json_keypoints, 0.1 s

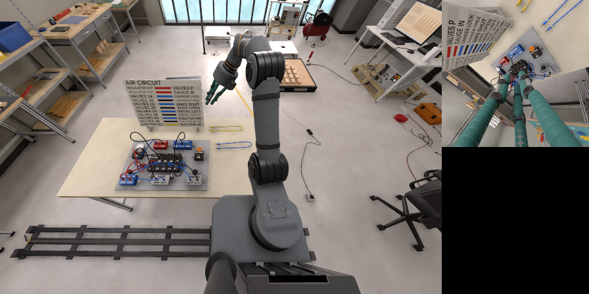R 638 230 446, -1 49 -87, 3 -87 -49, 24. Base. Head 0 57. Camera 10 169 969, 54 0 -84, 0 -100 0
{"arm": {"points": [638.8, 170.7, 550.3, 637.2, 249.1, 456.9, 638.4, 210.7, 435.1]}, "base": [0.0, 0.0, 0.000], "head": [-0.002, 0.998]}

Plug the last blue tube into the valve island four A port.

{"arm": {"points": [638.8, 170.2, 548.4, 637.2, 248.7, 454.9, 638.5, 210.2, 433.1]}, "base": [0.0, -0.1, 0.000]}
